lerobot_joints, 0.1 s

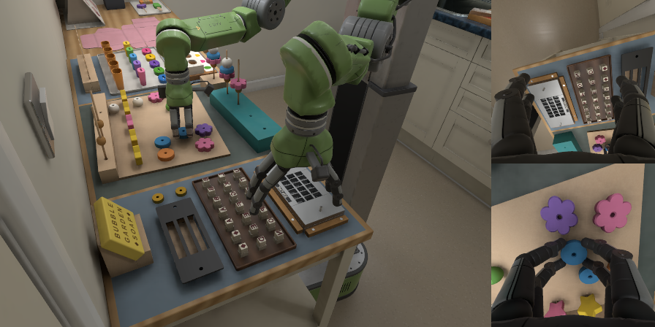R joints -24 -9 49 53 144 114 90, 463 -17 31, 0 3 -100, 22 97 3, 22, tips 19 -18 146, 18 20 146, -18 22 146, -18 -20 146. L joints 40 -32 75 68 124 143 -107, 347 425 147, 0 0 -100, 98 -18 0, 126, tips 18 74 147, 18 -74 147, -18 -74 147, -18 74 147. Torso joints 844. Base. Camera 581 799 576, -27 -72 -64, -94 34 2
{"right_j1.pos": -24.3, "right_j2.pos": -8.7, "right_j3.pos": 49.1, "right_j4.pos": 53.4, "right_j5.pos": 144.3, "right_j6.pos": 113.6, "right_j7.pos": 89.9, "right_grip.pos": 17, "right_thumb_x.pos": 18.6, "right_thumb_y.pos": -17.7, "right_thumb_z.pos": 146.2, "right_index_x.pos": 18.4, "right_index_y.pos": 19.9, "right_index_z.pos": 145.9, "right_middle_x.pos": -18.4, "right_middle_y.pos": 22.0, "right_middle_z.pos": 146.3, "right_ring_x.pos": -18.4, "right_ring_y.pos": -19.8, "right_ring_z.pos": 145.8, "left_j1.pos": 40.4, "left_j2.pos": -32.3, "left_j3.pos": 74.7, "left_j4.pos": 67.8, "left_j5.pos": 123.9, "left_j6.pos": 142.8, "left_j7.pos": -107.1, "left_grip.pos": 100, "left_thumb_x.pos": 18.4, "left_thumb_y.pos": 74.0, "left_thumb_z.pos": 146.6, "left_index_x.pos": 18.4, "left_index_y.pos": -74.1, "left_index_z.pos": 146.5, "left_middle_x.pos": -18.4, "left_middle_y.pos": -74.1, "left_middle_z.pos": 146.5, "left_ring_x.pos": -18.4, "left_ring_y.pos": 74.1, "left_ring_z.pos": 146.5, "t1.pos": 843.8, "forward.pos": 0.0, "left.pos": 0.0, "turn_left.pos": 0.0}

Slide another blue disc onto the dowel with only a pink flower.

{"right_j1.pos": -24.4, "right_j2.pos": -12.9, "right_j3.pos": 54.3, "right_j4.pos": 56.9, "right_j5.pos": 140.7, "right_j6.pos": 120.1, "right_j7.pos": 90.1, "right_grip.pos": 5, "right_thumb_x.pos": 18.5, "right_thumb_y.pos": -7.1, "right_thumb_z.pos": 142.7, "right_index_x.pos": 18.4, "right_index_y.pos": 4.5, "right_index_z.pos": 140.7, "right_middle_x.pos": -18.4, "right_middle_y.pos": 5.5, "right_middle_z.pos": 140.6, "right_ring_x.pos": -18.4, "right_ring_y.pos": -4.9, "right_ring_z.pos": 140.6, "left_j1.pos": 40.5, "left_j2.pos": -32.4, "left_j3.pos": 74.8, "left_j4.pos": 67.9, "left_j5.pos": 123.9, "left_j6.pos": 142.8, "left_j7.pos": -107.1, "left_grip.pos": 100, "left_thumb_x.pos": 18.4, "left_thumb_y.pos": 74.0, "left_thumb_z.pos": 146.6, "left_index_x.pos": 18.4, "left_index_y.pos": -74.1, "left_index_z.pos": 146.5, "left_middle_x.pos": -18.4, "left_middle_y.pos": -74.1, "left_middle_z.pos": 146.5, "left_ring_x.pos": -18.4, "left_ring_y.pos": 74.1, "left_ring_z.pos": 146.5, "t1.pos": 843.9, "forward.pos": 0.0, "left.pos": 0.0, "turn_left.pos": 0.0}
